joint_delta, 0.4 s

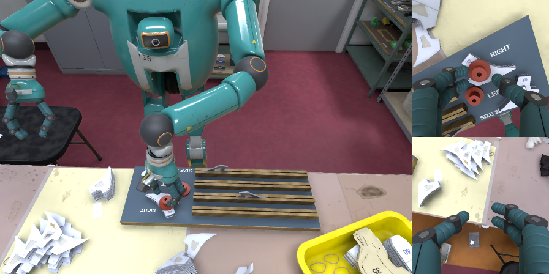R joints 23 66 -10 133 51 -88 123, 434 -321 188, 54 0 -84, 22 -96 14, 33, tips 0 -26 145, 12 25 146, -12 25 147. L joints 73 26 -55 67 63 -87 111, 560 59 86, 9 -5 -99, -49 -87 0, 34, tips 0 26 146, 12 -25 147, -12 -25 147. Torso joints 481. Base. Camera 913 195 716, -67 -4 -74, -4 100 -1

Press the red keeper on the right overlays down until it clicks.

R500500500500500500500501t500500500i500500500m500500500 L487492494488488519492501t500499500i500500500m500500500 B500500500
